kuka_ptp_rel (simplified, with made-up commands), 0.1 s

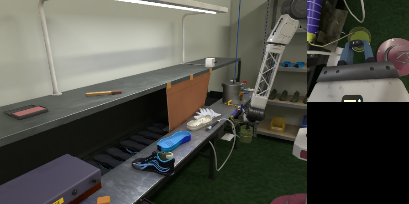R joints -31 1 42 126 -77 51 167, 460 101 -5, 34 -68 -65, -89 -45 0, 30. Camera 75 1616 602, 61 -74 -29, -78 -63 -4

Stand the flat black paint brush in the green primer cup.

PTP_REL {A1 0.14, A2 0.02, A3 0.48, A4 -0.27, A5 -0.54, A6 -0.27, A7 0.78}
GRIP(45.8)
